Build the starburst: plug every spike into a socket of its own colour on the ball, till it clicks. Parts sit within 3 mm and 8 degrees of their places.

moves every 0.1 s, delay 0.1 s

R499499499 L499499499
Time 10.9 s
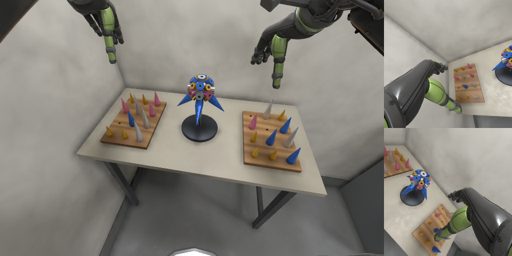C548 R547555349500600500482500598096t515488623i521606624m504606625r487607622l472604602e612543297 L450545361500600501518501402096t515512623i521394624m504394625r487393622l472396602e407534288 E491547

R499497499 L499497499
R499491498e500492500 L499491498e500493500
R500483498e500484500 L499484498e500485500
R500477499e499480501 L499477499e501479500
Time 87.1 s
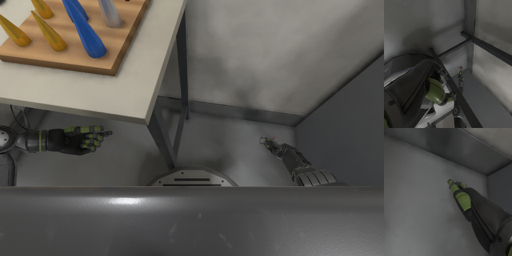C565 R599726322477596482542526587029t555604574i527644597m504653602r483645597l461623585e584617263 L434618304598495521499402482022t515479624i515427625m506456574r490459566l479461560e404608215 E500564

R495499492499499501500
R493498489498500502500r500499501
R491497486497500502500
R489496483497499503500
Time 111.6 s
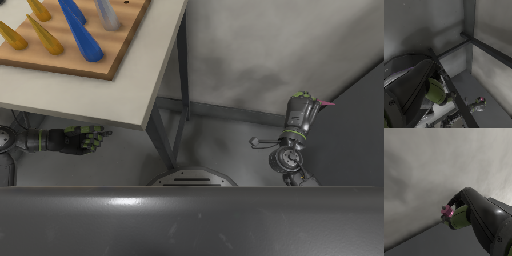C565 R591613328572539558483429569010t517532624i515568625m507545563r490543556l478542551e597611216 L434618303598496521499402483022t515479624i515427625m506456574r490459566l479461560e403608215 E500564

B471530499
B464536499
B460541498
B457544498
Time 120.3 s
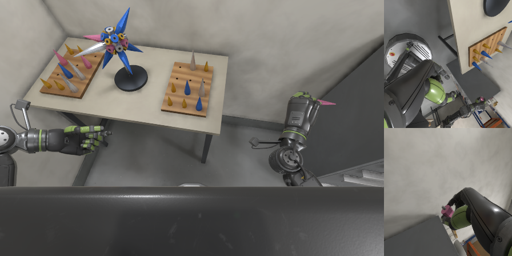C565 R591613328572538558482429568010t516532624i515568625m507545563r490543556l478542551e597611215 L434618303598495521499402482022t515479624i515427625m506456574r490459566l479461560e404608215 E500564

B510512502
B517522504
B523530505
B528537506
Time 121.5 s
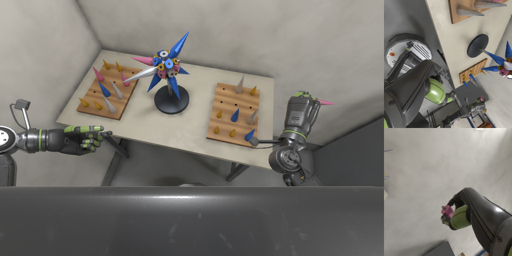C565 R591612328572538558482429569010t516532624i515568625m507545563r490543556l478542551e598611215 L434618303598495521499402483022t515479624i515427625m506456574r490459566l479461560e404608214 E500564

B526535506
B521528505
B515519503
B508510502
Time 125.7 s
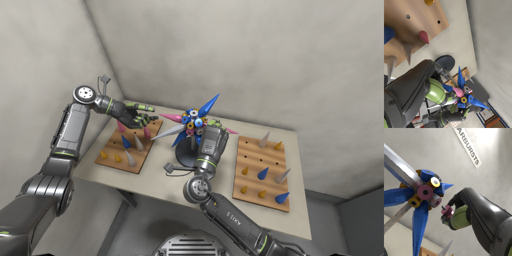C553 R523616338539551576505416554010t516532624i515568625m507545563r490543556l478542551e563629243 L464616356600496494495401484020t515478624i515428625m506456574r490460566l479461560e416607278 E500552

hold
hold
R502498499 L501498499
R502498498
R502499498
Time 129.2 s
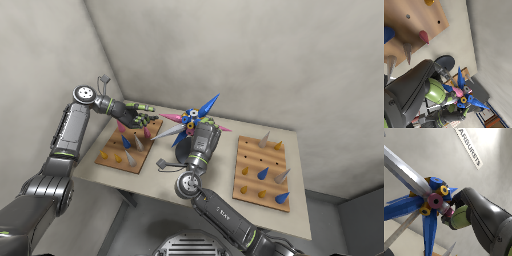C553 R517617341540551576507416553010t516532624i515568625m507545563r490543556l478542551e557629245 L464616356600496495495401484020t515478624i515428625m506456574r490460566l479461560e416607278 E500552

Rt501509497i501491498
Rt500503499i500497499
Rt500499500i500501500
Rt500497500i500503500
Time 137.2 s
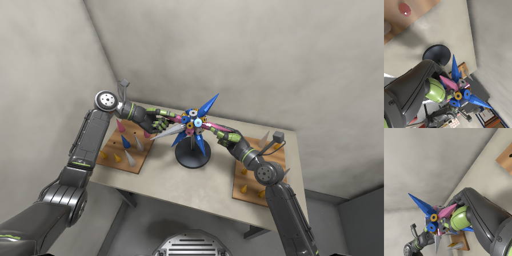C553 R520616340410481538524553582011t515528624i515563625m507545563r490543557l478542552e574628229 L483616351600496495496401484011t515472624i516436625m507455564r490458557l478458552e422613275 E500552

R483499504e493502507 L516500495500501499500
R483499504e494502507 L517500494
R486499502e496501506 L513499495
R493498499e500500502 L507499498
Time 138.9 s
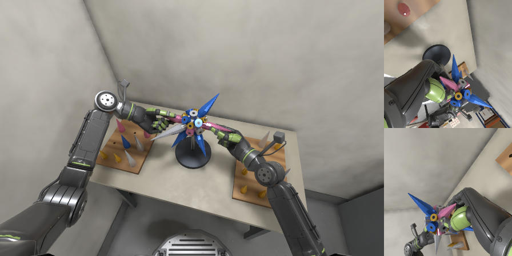C553 R520616340409482538524553581011t516528624i516563625m507545562r490543556l478542551e579626229 L483616350600495494494401484011t515472624i515437624m507455563r490458556l478458551e422613274 E500552

hold
R503499501500496500500t503531488i505469486 L496499496500495501500i506529487r500499499
R501499505500491500500 L498499492500491501500t504469488
R502499509501486500500 L498500487500487500500
R503499512501483500500t504532488i505473488 L498500483500484500500t503471489i505528488
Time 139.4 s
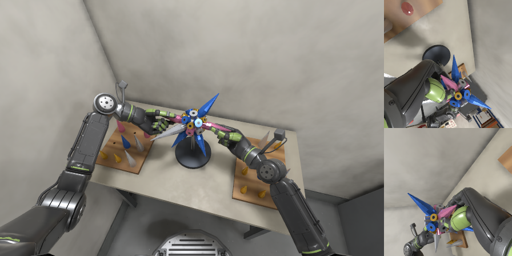C553 R520617341406482530516553583012t516527624i516562625m507545562r490543556l478542551e590622238 L483616349600496504497402483011t515472624i515437625m507455563r490457556l478458551e421616268 E500552

R503499514500483499500 L500500481500482500500
R502499514500483499500 L500500482499482500500
R500498514500482500500 L501500483499482500500
R498498515500482500500 L502500483500482500500
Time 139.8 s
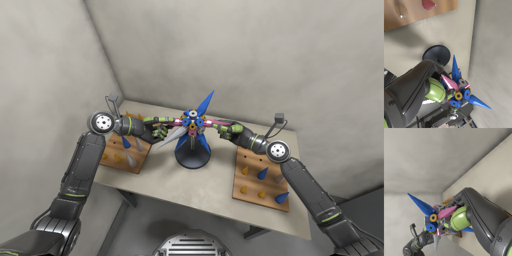C553 R520617345402482508497553585012t516526624i516561624m507545562r490543556l478542551e596618250 L482616344596496527501402482011t517472624i517436625m507455563r490457556l478458551e420621257 E500552

R497498514501482500500i505475489 L503500483500482499500
R496498513501483500500 L503499484500483499500
R496498511500485500500 L504499485500485500500
R496498509500488500500 L504499488500488500500
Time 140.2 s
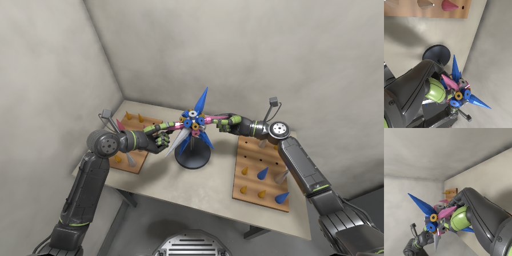C553 R519617350404482478472553580012t515526624i516561624m507545562r490543556l478542551e590614269 L483616339584496554506402483011t517472624i518436625m507455563r490457556l478458551e427627241 E500552

R498497505500493500500 L502499492499493500500
hold
hold
R501498500t503524492i504480492 L498499497t502479493i502522492
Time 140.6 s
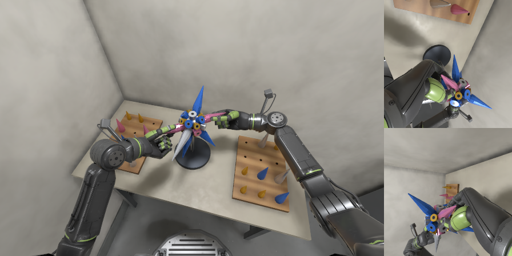C553 R519617352406482470465553577012t515526624i515562625m507545562r490543556l478542551e588613272 L484616337579497561508401485011t516471624i518436625m507455563r490457556l478458551e430627238 E500552

R503498501t501508498i501493498 L495499496t500493498i500508498
R508498503t500499500i500501500 L491499494t500501500i500499500
R514497506t500497500i499503500 L484500491t500504500i500497500
R523498509t500495500i500505500 L472499487t500505500i500496500
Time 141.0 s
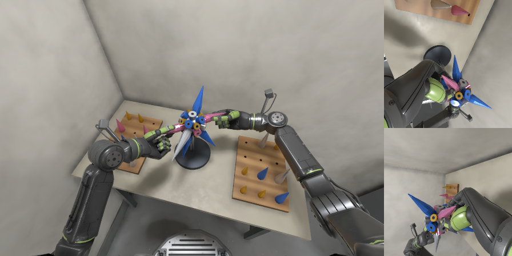C553 R521616353406481470465553577013t515526624i516562625m507545562r490543556l478542551e589612273 L482616335579497561507401485011t516472624i517435625m507455563r490457556l478458551e427627235 E500552

R530500511501500499500i500506500m500499505r500498503l500499502 L460499485501501502500t500505500m500501502r500501502l500501501
R534503506504499493500t500498500i500505500m500499506r500499503l501498505 L452498487501506509500i498498500m500501505r500502504
R531506497508497485500t500501500m499500507r500498506l500499504 L451495492502510517500t499501501i498498500m500500506l501502505
R523508489510497481500m499500506r500499503e526488493 L454494496502513522500m500500506r500501506l501501504
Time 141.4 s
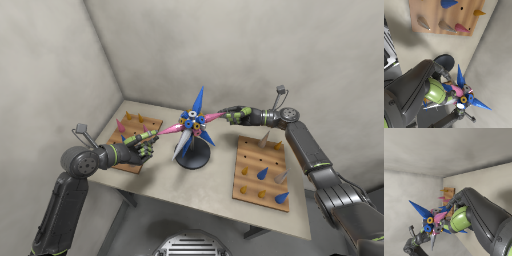C553 R532617357406486469467553578019t515522624i515568625m507544566r490542558l478540553e592608276 L467616330581501558513402484018t516476624i517432625m507456565r490458557l478459552e416623230 E500552

R514509483511497479500t500502500i500501500m499500506r500499506l500499504 L459495499501514523500i499500500m499501507r500501507l501501507e454470517
R510510479512497478500t500509499i500493499m500499503r500499504l501499503 L462495500501514524500t500493499i500508499m500501504r500501505l500500504
R508510479512497478500t500502500i500499500m500500502l501499503 L463495500502514524500t500498500i500501500m500500502r500500502l500500502
R508510479512496478500t501511498i501491499m501500500l501500500 L465497500502514524500m500500501r500500501l500500501
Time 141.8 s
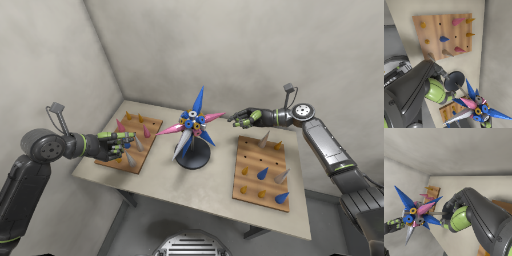C553 R540623350409521466479547586016t515525624i515569625m506543573r490540565l478539558e603604271 L448615328586530541542412477016t515476624i515432625m506457573r490460565l479461559e396610236 E500552

R508510479511496478500t500497501i500502501m500500501r500500501l500500501 L468499500502514524500
R508510479511497478500i499502501 L471503501502514524500
R508510479512497478500t499494501 L476507502502514524500t500501500i499499500
R508511479512497478500 L482512503501514524500
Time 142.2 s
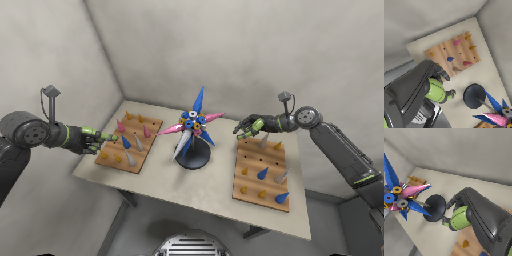C553 R545630340426560469489535593014t515526625i515568625m506543574r490540566l479539560e615598262 L432617328574563522566436461015t515474624i516432625m506457574r490460566l479461560e384596241 E500552

R507512479511497478500 L489517503502514524500
R507512479511496478500 L494522504502513524500
R507511479511496478500 L498525505502513524500
R507512478511497478500 L499527505502514524500
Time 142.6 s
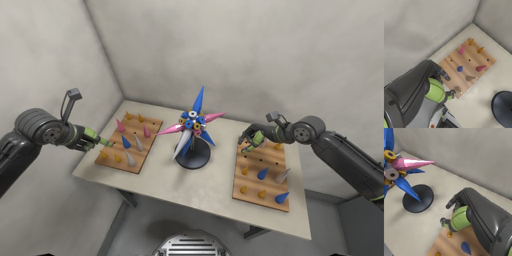C553 R549637332453586479493520598016t515525624i515568626m506543574r490540566l478539560e620594256 L426627330549586510575463445016t515475624i515431625m506457574r490460566l479461560e383594247 E500552

R507512478512497479500 L499527505502514523500
R506512480511497480500 L500525505502513522500
R505510483509497482500 L500523504502511520500
R504507487507498487500 L499518502502508515500
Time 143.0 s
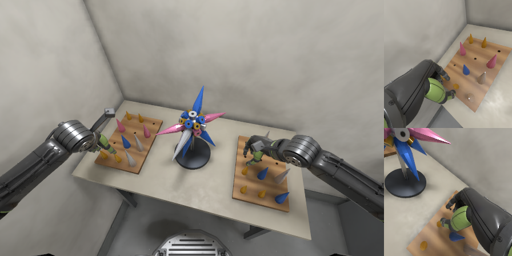C553 R553642324479597492493507600016t515525624i515568626m506543574r490540566l478539560e621594252 L424638332522598504571487431016t515475624i515431625m506457574r490460566l479461560e386597250 E500552

R503505491505499491500 L499512501501506510500
L500505500501503505500
hold
L500499499500500500500
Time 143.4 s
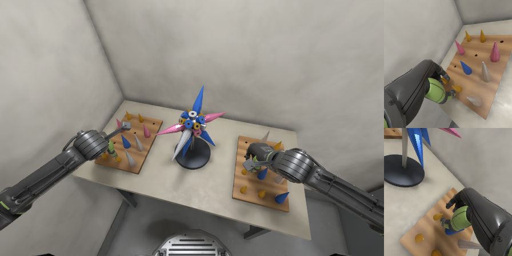C553 R554645321493600499492500600016t515525624i515568626m506543574r490540566l478539560e621596249 L423644333505600505566500424016t515475624i515431625m506457574r490460566l479461560e388599252 E500552

hold
R500500499 L500500499
R500507499 L500506499
R500515499 L499515499
R500522499 L499522499
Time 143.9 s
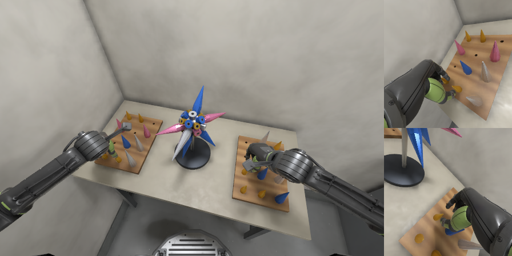C553 R555647321493600499492500600016t515525624i515568626m506543574r490540566l478539560e620597249 L423646333505600504566500424016t515475624i515431625m506457574r490460566l479461560e389600251 E500552

R500525499t500506500i500494500 L500525498t500495500i500505500
R499521499 L500520499
R500514499i500494500 L500513499t500495500i500505500
R500507499t500505500i501494500 L500506499t500495500i501505500
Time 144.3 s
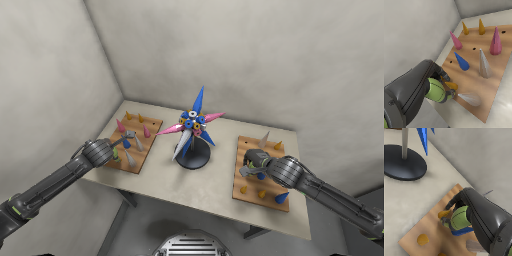C553 R554657321493600499492500600009t515530624i515563626m506543574r490540566l478539560e618600247 L423656333505600504565500424010t515471624i515435625m506457574r490460566l479461560e391603249 E500552

R500501499t500504500i501494500 L500501499t500496500i501505500
Rt500503499i500495499 Lt500496500i501505500
Rt501508497i501491496m500500498r500500498l500500498 Lt500497499i500504499
Rt501513496i502487495m500500497r500500497l501500497 Lt501492497i501508497m500500498r500500498l500500498
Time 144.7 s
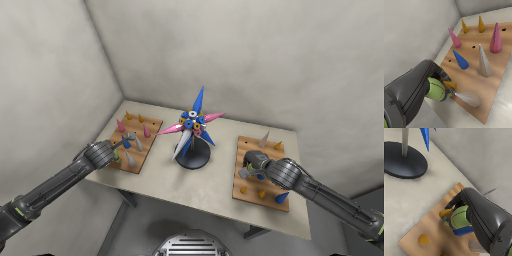C553 R554658321493600499492500600007t515530625i515561626m506543574r490540566l478539560e618601247 L423657333505600505565500424006t515469625i516438626m506457574r490460566l479461560e391603249 E500552

Rt501514496i502488496m500500497 Lt501487496i501512496m500500497r500500497l501500497
Rm500500497r500500497l501501497 Lt501487496i502512496m500500497
Ri502488496m500500497r500500497 Lt501487496i502512496m500500497r500500497l501499497
R500498499t502513496m500500497l501500498 L500494499m500500497r500500497
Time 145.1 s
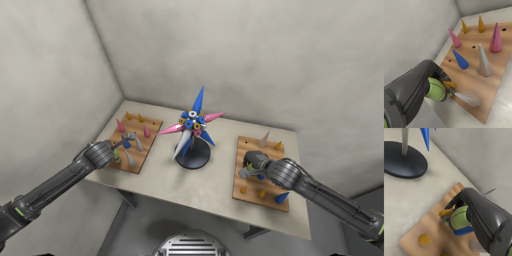C553 R554658321493600499492500600005t515531624i516560626m506544571r490540563l479539556e618601247 L423657333505600504565500424004t515468624i515439625m506457572r490460563l479461557e391603249 E500552

R500494499m500500497r500500497l500500498 L500484499m500500497l500500498
R500490500 L500470500m500500497r500500497l500500498e492489506
R500487500m500500497r500501497l500500498 L500455500e490485510
R500483500 L501445499499500499500m500500497r500499497l500499498e490484511
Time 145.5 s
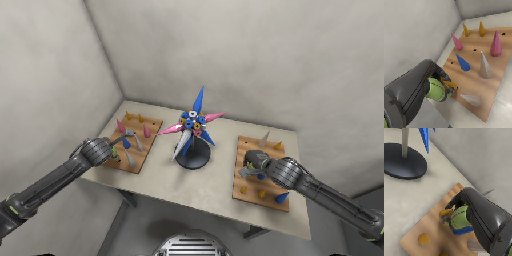C553 R554655321493600499492500600005t515532624i516560626m506544567r490540559l479540554e618600247 L423648333505600505566500425004t515467624i516439625m506456568r490460560l479460554e388599251 E500552

R500480501m500500497r500501498l500501498 L504440497499500498500e492484513
R497477504498501503500 L514450489497501491500m500500497l500499498e495489509
R494476507496502506500 L530473478494503481500r499499498e497498498
R491475510495503508500m500501498r499501499l500501499 L540491471493504475500e499504489
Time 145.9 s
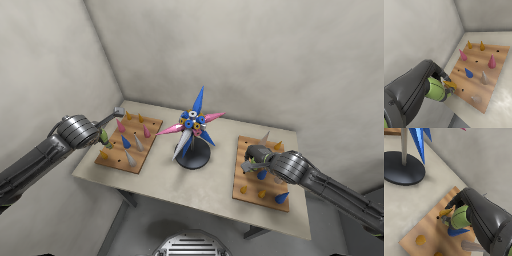C553 R554648322491600498492501600005t515532624i516560626m506544564r491541557l479540552e619598250 L426627331512599503565495424004t515467624i516439625m507456565r490459558l479459552e386595255 E500552

R488475514494504509500 L543498469492504473500m500499498r500499499l500499499
R487477515493505510500 L543501470492504473500
R488477516493505511500r500502499 L543501472492503472500m500499499r500498499
R488477516493504511500 L540500477493501472500
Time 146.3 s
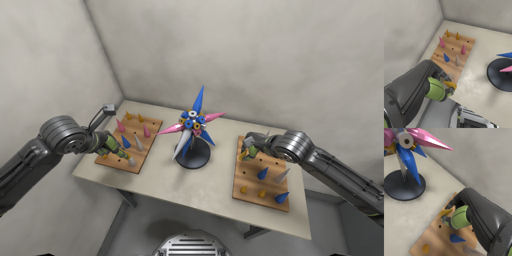C553 R548636328475596489498511599006t515532624i516560626m506545562r490542556l478541551e616598259 L449625316553584489549459423005t515467624i516439625m507455562r490458556l478458551e387599247 E500552

R487477516494504511500 L535499484495499472500
R487477515493505510500 L531499490496498472500
R488477515493505510500 L527499494496496472500
R488478515493504511500 L525498498496495472500
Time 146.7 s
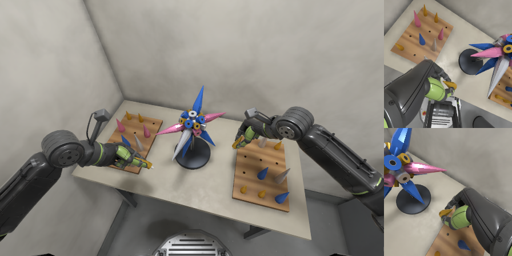C553 R541626335460589481503522597006t516532624i516560626m506545562r490543556l478541551e611599268 L465623310583554485528437427005t515467624i516439625m507455563r490457555l478458551e391606237 E500552

R487478515493504511500 L525498499497495472500
R488478515494505511500 L523500501497494472500
R488478515494505511500 L519503505497492473500
R487478515493505510500 L513508510497490474500
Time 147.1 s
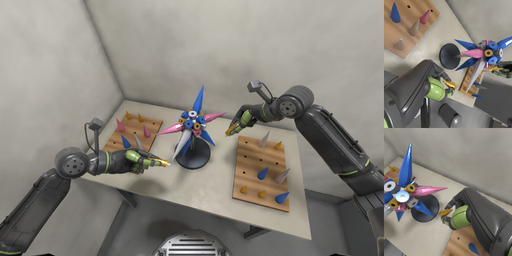C553 R536618341446580476504532595006t516532624i516560626m506545562r490543556l478541551e606599274 L475622311598518490507428431005t515467624i516439625m507455563r490457555l478458551e398612230 E500552

R487478515493504510500 L506513514497488475500
R487479515494504510500 L501516519496486476500
R488479514494505510500 L498518522496485477500
R489481512494504509500 L497520523496484477500
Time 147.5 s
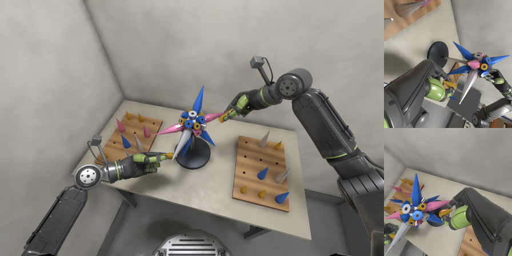C553 R529608348432568472505543590006t516532624i516560626m506545562r490543556l478541551e600598282 L478626318598480508490425434005t515467624i516439625m507455563r490457555l478458551e412621222 E500552

R490485510495503508500 L496520524496484476500
R491489507496503506500 L501515523496486478500
R491492505497503505500 L508507523497489481500e530508512
R491495502498502504500 L512499519498492487500e512503513
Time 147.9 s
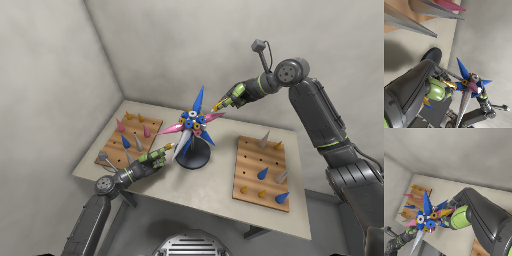C553 R524601353423556470504551586006t516532624i516560626m506545562r490543556l478541551e594597287 L477633331577446533477428435005t515467624i516439625m507455563r490457555l478458551e434628224 E500552

R492499500 L513493512499496494500e498500510
R495500498 L511491505e494499506
R498500498 Le495500503
hold
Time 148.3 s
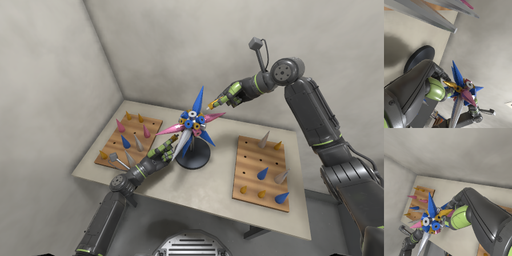C553 R521600353421553471504553585006t516532624i516560626m506545562r490543556l478541551e593598288 L482631336570440537474429434005t515467624i516439625m507455563r490457555l478458551e433628227 E500552

hold
hold
R498501498 L501497500499500500500
R497504496499499501500 L503496501e493499503
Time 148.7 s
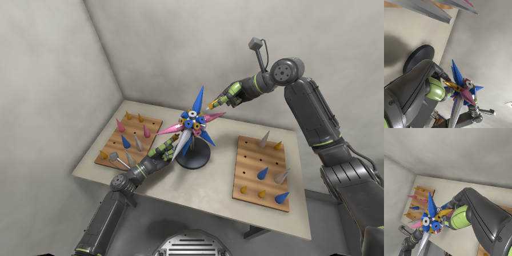C553 R521601353421553471504552585006t516532624i516560626m506545562r490543556l478541551e593598287 L482631337571440537474429435005t515467624i516439625m507455563r490457555l478458551e433628227 E500552

R496505495 L503496501500500501500
R496505496 L503496501
R496504496 L504495501
R495503496500500501500 L505495501
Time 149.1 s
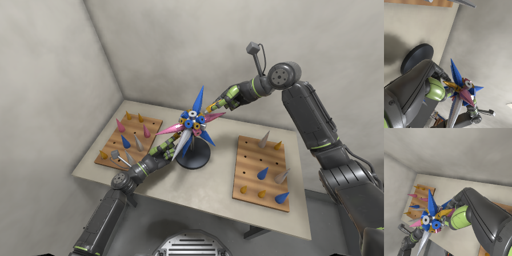C553 R520603352421552469503553584006t516532624i516560626m506545562r490543556l478541551e592599287 L483630338571441538475429435005t515467624i516439625m507455563r490457555l478458551e431628228 E500552

R494503497 L505495500499500500500
R494503497500500500500 L505495501
R495503497 L504495501
R495503497 L504495501
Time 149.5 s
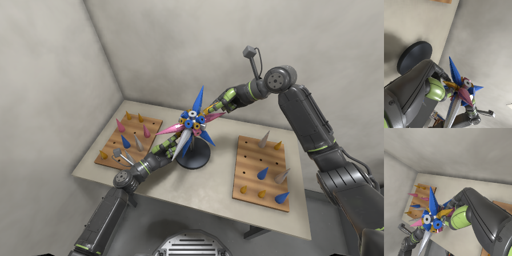C553 R517605351420552469502553584006t516532624i516560626m506545562r490543556l478541551e591600286 L485628338571441538475428435005t515467624i516439625m507455563r490457555l478458551e431628229 E500552

L503497501
R499500498
hold
hold
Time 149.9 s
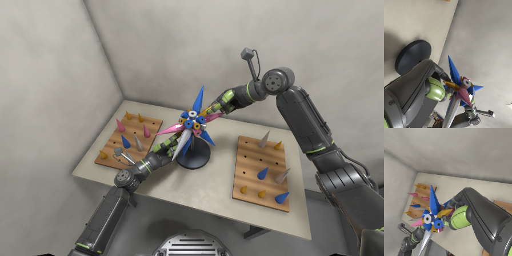C553 R516606350420552469502553584006t516532624i516560626m506545562r490543556l478541551e591601286 L486627339571441538475428435005t515467624i516440625m507455563r490457555l478458551e431628230 E500552

R497501498t501515495i503484494m500500501 L502497500t502484495i502515494r500500501
R495503497t502525491i504475489r500499501l500500501 L504496501t503475490i504524489m500500501l500501501
R493504496t503530488i505471486 L507494502t504470488i505528487
R490506495t504530487 L509492503501500500500t504470487i505528487
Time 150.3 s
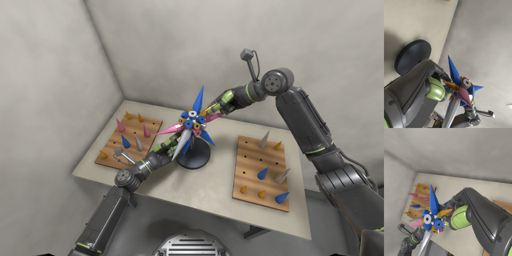C553 R516606350420552470503553585005t513532624i520559625m506545563r490543556l478541551e591601286 L487627339571441539475428435004t516467624i518441625m507455563r490457556l478459551e431628230 E500552

R488507494r500501499 L511490504r500500499l501500499
R487510493t506529488m500500499l500500499 L513489505t503470487m500500499
R487510493 L514488504
L513489504
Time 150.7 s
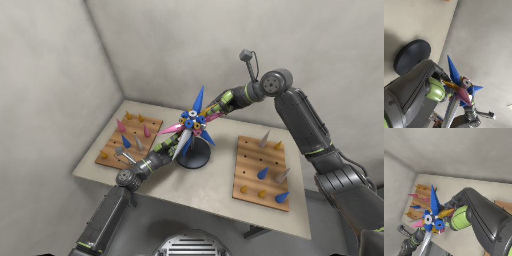C553 R516606351420552471503552585005t511532623i518559625m506545563r490543556l478541551e591602286 L487627340571442539476428435005t515468624i516441625m507455563r490457556l478459551e431628231 E500552

R492507494 L509492502
R497503496 L504495500
R497502497 L503496500
hold
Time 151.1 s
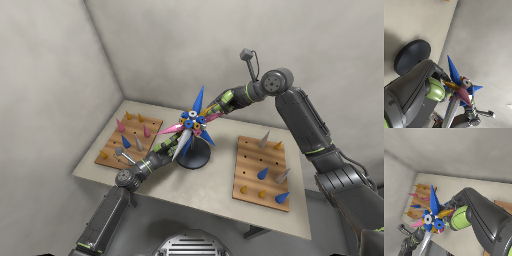C553 R516606350420552470503553585005t511532623i518558625m506545562r490543556l478541551e591601286 L487627339571441538476428435005t515468624i516441625m507455562r490457556l478459551e431628230 E500552

hold
R499501497 L502498499
R502499498 L499499498
R503498499 L498501498
R504497499 L497502498
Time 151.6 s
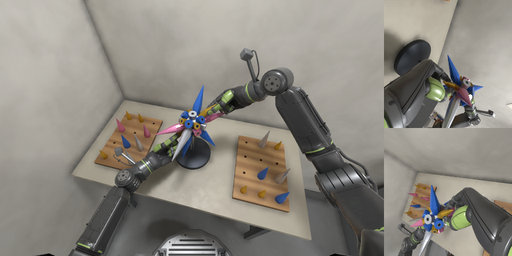C553 R516606350420552469502554584004t511532624i518559625m506545562r490543556l478541551e591601285 L487627339571441538475428435004t515467624i516441625m507455562r490457556l478459551e431628229 E500552

hold
R504497500
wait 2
R505497500t503515495i501484494 L496503497t502485495i503515494
R506496501t501500500i500499500 L493504496t500501500i500501500
R508494502t500498500i500502500 L490507495t500502500i500498500
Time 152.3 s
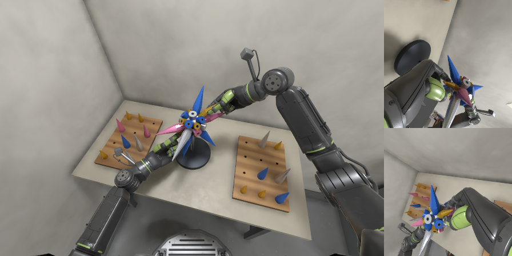C553 R516605350420552469502554584005t511533624i517560625m506545562r490543556l478541551e591601285 L486627338571441538475429435004t515467624i516440625m507455562r490457556l478459551e431628229 E500552

R510492502t500496500i500504500 L487509493t500505500i499495500
R512490503t500495500i500505500 L479515489501500501500t500505500
R516488504500499500500t501496500m500499503r500498502l501499502 L472518485503502503500i499496500m500501504r500502504l500501501
R523487501503496499500t502498501i499503500m500499506r500499504l501499503 L478507482508505510500l500502505
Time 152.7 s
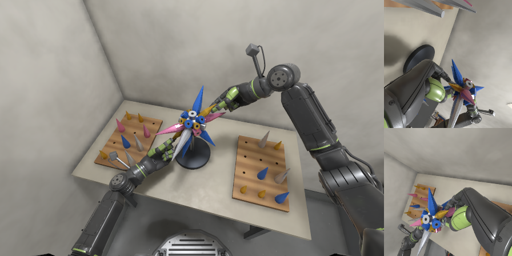C553 R521602352420552469502554584011t512528624i517564625m506545562r490543556l478541551e593598287 L478633335572442537476429434011t515471624i515436625m507455562r490457556l478459551e430627225 E500552

R529489496506492498500t502500501i498501500m500500507r500498507l501498506 L488493480514508516500i500498500m500501508r500502507l500501504
R531494489508488498500t502500501i498501500m500500506l500500504 L496483480517509519500l501501506
R530499484509485498500t502495500i499506500m500500506r500500504l500499502 L500481481517509519500t500507500i500493500r500501504
R530500481510484497500t501494500i499507500m500499504r500500502l500500502 L501480482517509519500m499499503r500500502l500501504
